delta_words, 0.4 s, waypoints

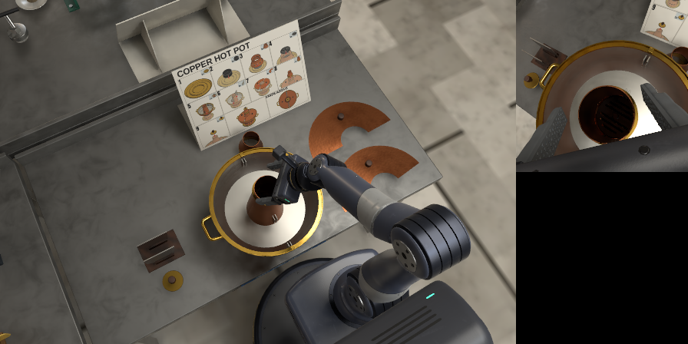R 53 1155 423, -56 81 17, 29 -1 96, 90. Base. Camera 2195, 2 93 37, 100 -3 0

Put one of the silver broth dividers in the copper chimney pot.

R left 60 up 2 ccw 10 tipright 5 close 17 B500500500
